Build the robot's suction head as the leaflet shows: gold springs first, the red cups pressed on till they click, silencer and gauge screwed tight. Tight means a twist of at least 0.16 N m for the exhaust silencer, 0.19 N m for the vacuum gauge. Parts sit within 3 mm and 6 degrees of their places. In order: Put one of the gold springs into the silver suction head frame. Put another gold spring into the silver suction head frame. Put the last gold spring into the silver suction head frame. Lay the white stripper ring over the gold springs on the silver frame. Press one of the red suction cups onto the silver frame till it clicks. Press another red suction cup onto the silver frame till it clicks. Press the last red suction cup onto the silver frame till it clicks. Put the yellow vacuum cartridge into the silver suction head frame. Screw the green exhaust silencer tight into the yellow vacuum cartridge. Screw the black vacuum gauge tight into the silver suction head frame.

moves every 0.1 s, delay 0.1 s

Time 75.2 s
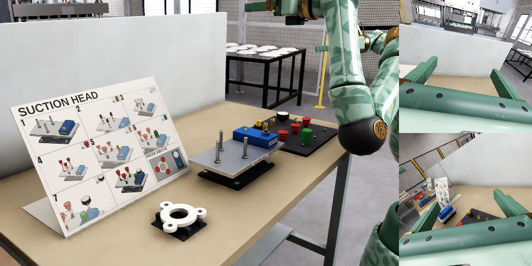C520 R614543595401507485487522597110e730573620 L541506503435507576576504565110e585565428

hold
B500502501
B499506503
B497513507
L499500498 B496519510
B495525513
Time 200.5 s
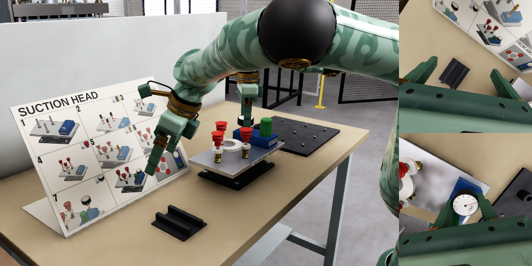C520 R536591517500600500501500600048e604546540 L479585432462592511527500596110e531508367

R500500500500548500500
R500500500500554499500
R501500500500554499500
R501500500500555500500
R500500500500555500500
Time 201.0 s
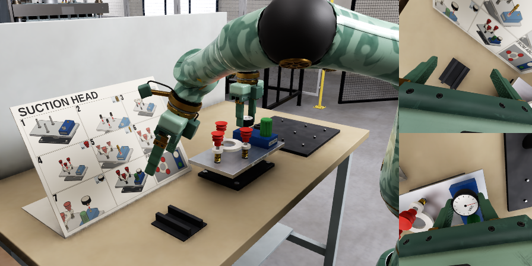C520 R536591517500600500576500565048e604542541 L479585432462592511527500596110e531508367

R500500500500555499500
R500500500500554499500e499486502
R500500500500554499500
R501500500500555499500
R501500500500555499500
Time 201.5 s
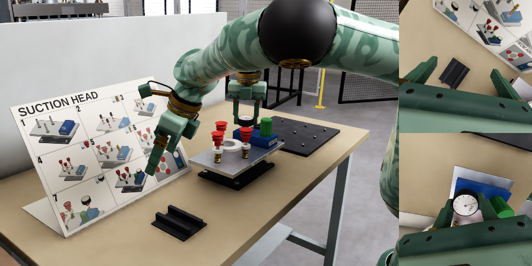C520 R536591517500600500591501458048e603535543 L479585432462592511527500596110e531508367

R501500500500555499500
R500500500499555499500
R500500500499554500500
R500500500499554500500
R500500500499555500500
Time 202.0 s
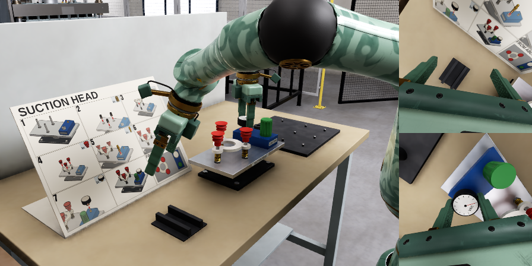C520 R536591517500600501510501401048e603529543 L479585432462592511527500596110e531508367

R500500500499555500500
R500500500499555500500
R500500500499555500500
R500500500500554500500
R501500500500554500500e499483496
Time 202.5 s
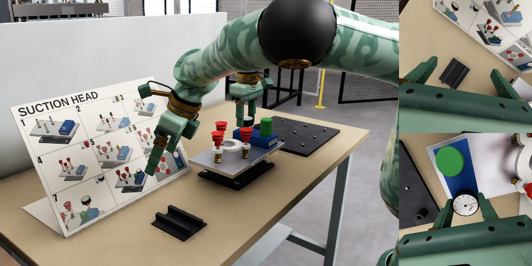C520 R536591517500600500426500433048e602524542 L479585432462592511527500596110e531508367

R501500500500554501500
R501500501500549500500
R501500501500541500500
R501500501501524500500
hold
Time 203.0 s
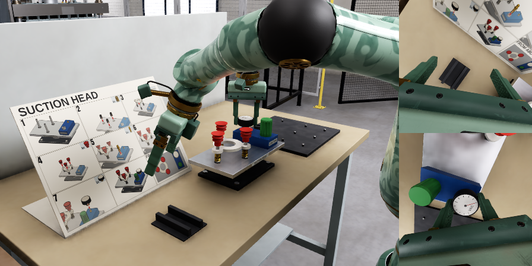C520 R536591517500600499402500520048e602517540 L479585432462592511527500596110e531508367

hold
hold
R501499501500500500514
R501499501500500500512
hold
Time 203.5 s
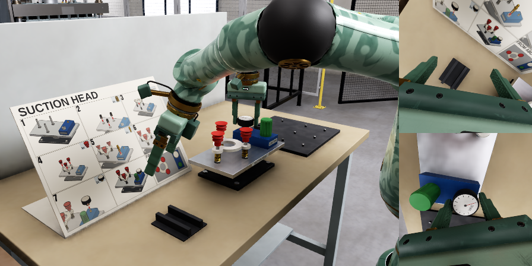C520 R536591517500600499404500528061e602517540 L479585432462592511527500596110e531508367

hold
R500500499501495500500
R500500499500487500500
R500500499500474500500
R500500500500459501500
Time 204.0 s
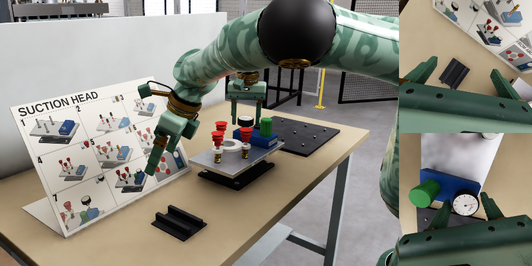C520 R536591517500600500401500514060e602517540 L479585432462592511527500596110e531508367

R501500500500449500500
R501500500500446500500
R501500500500445500500
R501500500500445500500
R500499499500446500500
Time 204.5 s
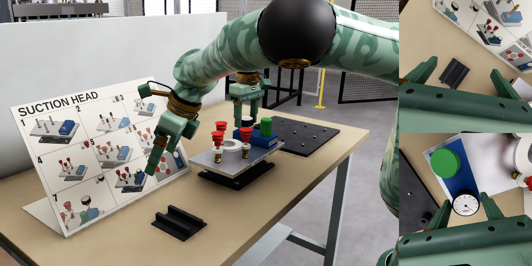C520 R536592517500600500441500419060e603526542 L479585432462592511527500596110e531508367

R500499499500446500500
R500500500500445500500
R501500500500445500500e501508501
R501500500500446500500
R500499500500446501500
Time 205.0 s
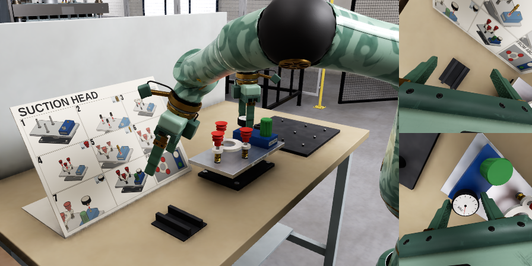C520 R536591517500600500530500405060e603531543 L479585432462592511527500596110e531508367

R500500500500445501500
R501500500500445500500
R501500500501445500500
R500499499500446500500
R500499499500446500500
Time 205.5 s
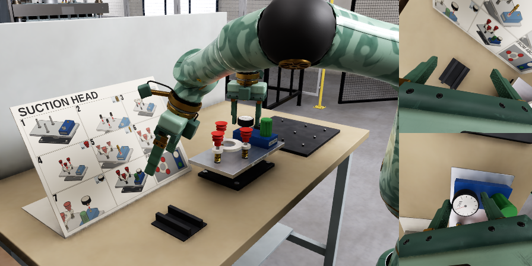C520 R536592517500600500597500478060e603537543 L479585432462592511527500596110e531509367

R501500500500445501500
R501500500500445501500
R500500500500446500500
R500499499500446500500
R500499499500445501500
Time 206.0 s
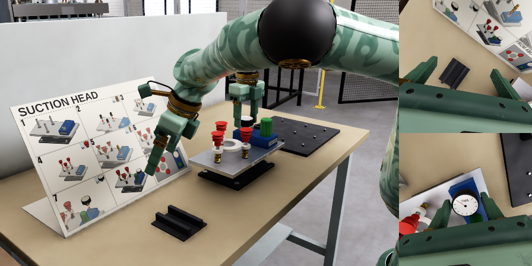C520 R536592517501600500569500572060e603542541 L479585432462592511527500596110e531509367

R501500500500448501500
R501500501501454501500
R500500500500467500500
R500499499500485500500
hold
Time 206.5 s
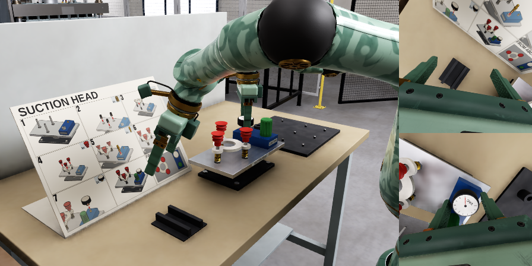C520 R536592517500600500496500600060e604547539 L479585432462592511527500596110e531509367

hold
R501500500500501500460
R501500500500500500460
R500499500500500500460
R500499500500500500490
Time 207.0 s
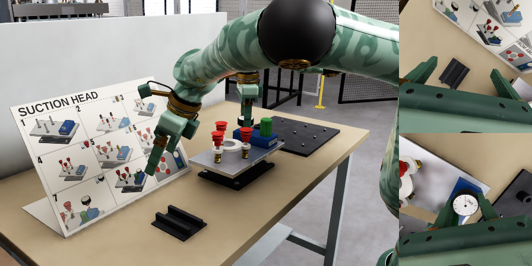C520 R536592517500600500496500600048e604547540 L479585432462592511527500596110e531509367

R500499500500505500490
R500499500500512500490
R500499500500525500500
R500499500500542500500
R501499500500552500500
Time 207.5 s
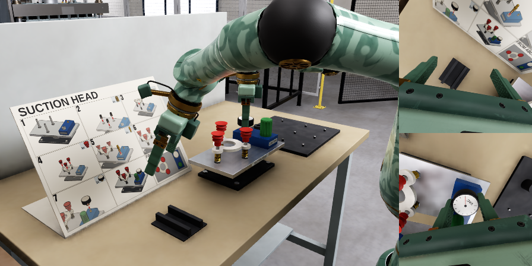C520 R536592517500600500534500594048e604545540 L479585432462592511527500596110e531509367

R501499500500555500500
R501499499500554500500
R500499499500554500500
R500499499500555500500
R500499500500555500500
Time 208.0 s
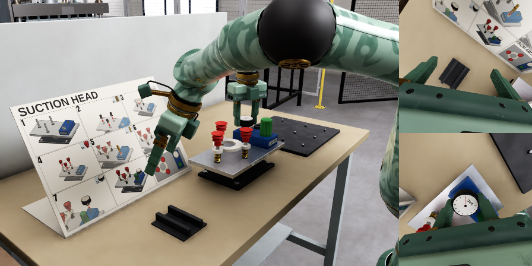C520 R536592517500600500596500529048e603541542 L479585432462592511527500596110e531509367

R501499500500555500500
R501499500500554500500
R500499500500554500500
R500499500500555500500
R500499500500555500500e499485500
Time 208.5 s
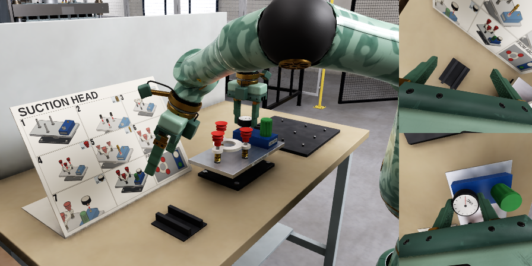C520 R536592517500600500574500432048e603535543 L479585432462592511527500596110e531509367

R500499500500555500500
R500499500500555500500
R500499500500555500500
R500499500500554500500
R500499500500555500500
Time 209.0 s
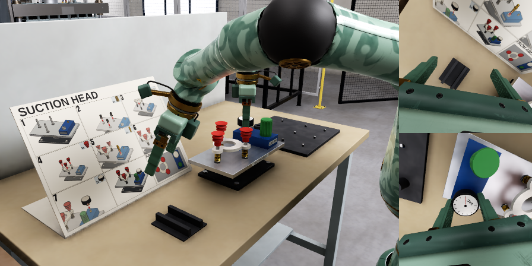C520 R536592517500600500469500405048e603527542 L479585432462592511527500596110e531508367

R500499500500555500500
R500499500500554500500
R500499500500554500500
R501499500500555500500
R501499501500552500500e498485496
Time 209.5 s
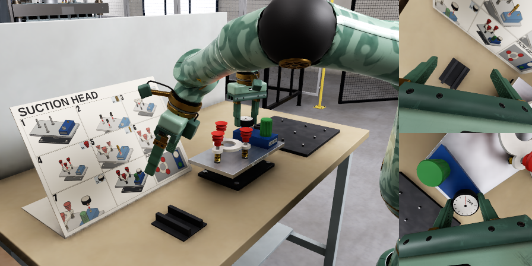C520 R536592517500600500402500479048e602521541 L479585432462592511527500596110e531508367

R501499501500546500500
R501499501500533500500
R501499501500515500500
hold
hold
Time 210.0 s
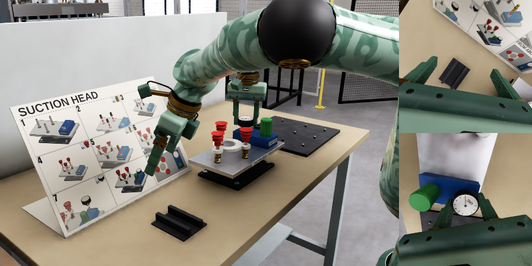C520 R536592517500600499404500528048e602517540 L479585432462592511527500596110e531508367

R501499501501499500515
R501499501501499500512
hold
hold
R500500499500499500500
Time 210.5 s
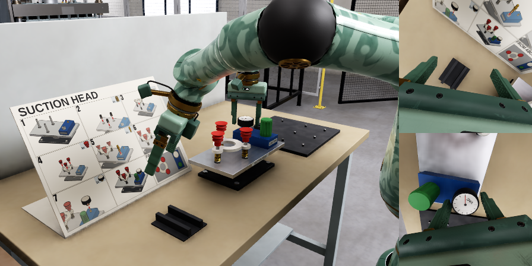C520 R536592517500600500404500527060e602517540 L479585432462592511527500596110e531508367

R500500499500492500500
R501500500500482500500
R501500500500468500500
R500500499500456500500
R500500500500451500500
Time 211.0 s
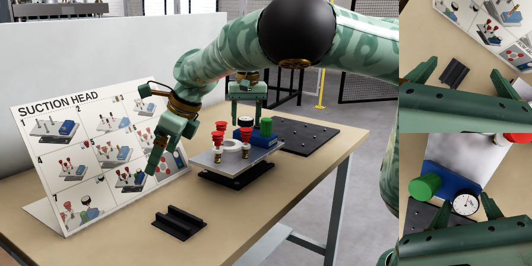C520 R536592517500600500400500491060e602519541 L479585432462592511527500596110e531508367

R501500500500449500500
R501500500500449500500
R501500500500450500500
R500500500500450500500
R500499499500449500500e500508500
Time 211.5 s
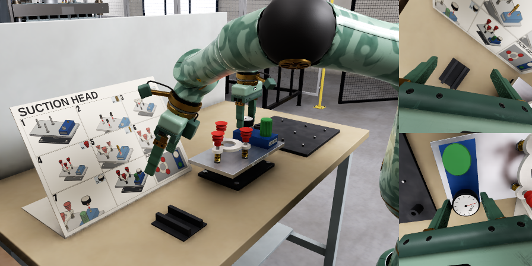C520 R536592517500600500450500413060e603526543 L479585432462592511527500596110e531508367

R501499499500449500500
R501500500500449500500
R500500500500450500500
R500499500500450500500
R500499500500449500500
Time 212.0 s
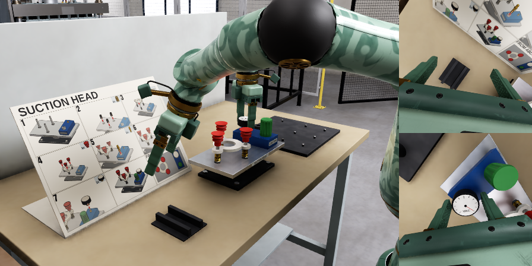C520 R536592517500600500552499414060e603533543 L479585432462592511527500596110e531508367

R501500500500449501500
R501500500501450501500
R501500500501450500500
R500499499500449500500
R500500499500450500500
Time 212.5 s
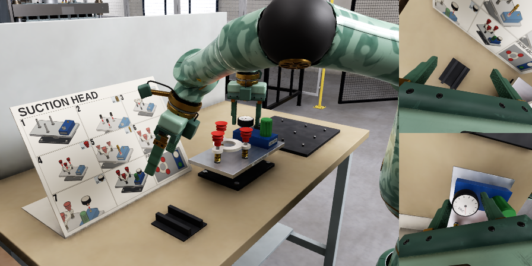C520 R536592517500600500600500494060e603539542 L479585432462592511527500596110e531508367

R500500500500450501500
R501499500500449500500
R501499500500449500500
R500500499500451501500
R500500499500455501500
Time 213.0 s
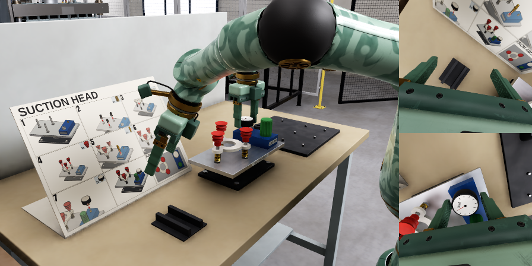C520 R536592517500600500563500578060e604544541 L479585432462592511527500596110e531508367

R500499500500462500500
R500499500500478500500
R501500500500493500500
hold
R501500500500500500460
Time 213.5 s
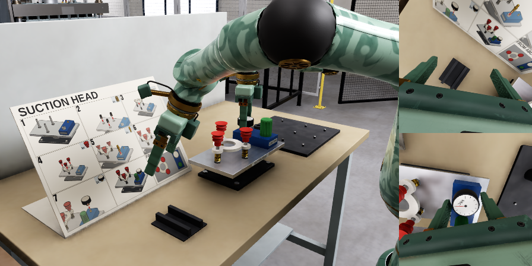C520 R536592517500600500531500595060e604545540 L479585432462592511527500596110e531508367

R500499500500500500460
R500499499500500500460
R500499500500500500490
R500499500500502500490
R500499500500508500490
R500499500500518500500
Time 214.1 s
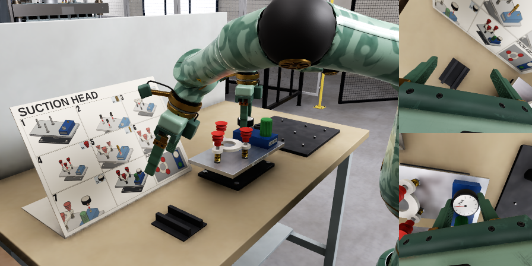C520 R536592517500600500532500595048e604545540 L479585432462592511527500596110e531508367

R500499500500532500500
R500499500501545500500
R500499500501550500500
R500499500500551500500
R501499500500551500500
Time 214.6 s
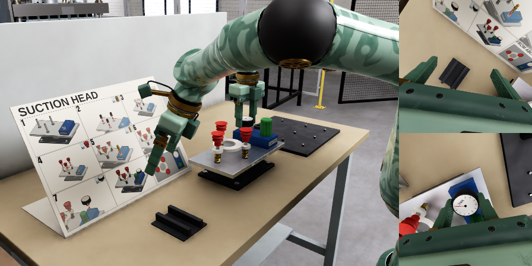C520 R536592517500600500583500556048e604542541 L479585432462592511527500596110e531508367

R500499500500551500500e498487502
R500499500500551499500
R500499500500552499500
R500499500500552499500
R501499500500551499500
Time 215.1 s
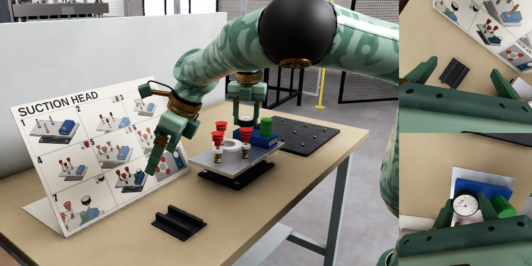C520 R536592517500600500593500463048e603537543 L479585432462592511527500596110e531508367

R501499500500551499500
R500499500500551499500
R500499500500551500500
R500499500499551500500
R500499500499551500500
